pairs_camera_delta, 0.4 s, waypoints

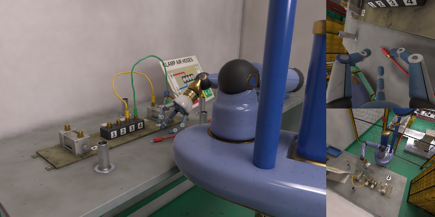R 6 70 1046, -65 73 -21, 55 64 54, 52, tips 0 -34 147, 29 17 147, -29 17 146. Base. Camera 428, -1 -96 -29

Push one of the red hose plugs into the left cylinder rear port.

position x=-11 y=+19 z=-1 rotation rx=+0.0 ry=+0.0 rz=+0.0 grip=-10 thumb thumb_x=+0 thumb_y=+5 thumb_z=+0 index index_x=-5 index_y=-3 index_z=+0 middle middle_x=+4 middle_y=-2 middle_z=+0 | base forward=+0 left=+0 turn_left=+0.0
